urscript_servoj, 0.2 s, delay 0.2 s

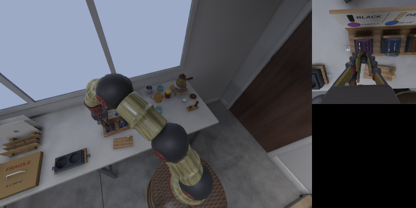R joints -29 37 20 82 0 41 32, 602 320 959, 0 0 -100, -5 -100 0, 15. Torso joints 324. Base. Camera 47 166 1807, 55 -25 -80, -41 -91 1
servoj([-0.5089, 0.6410, 0.3447, 1.4332, 0.0010, 0.7167, 0.5575])
rq_move(225)
set_torso([0.324])
set_base([0.000, 0.000, 0.0000])

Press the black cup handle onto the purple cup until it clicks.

rq_move(192)
set_base([0.000, 0.000, -0.0001])
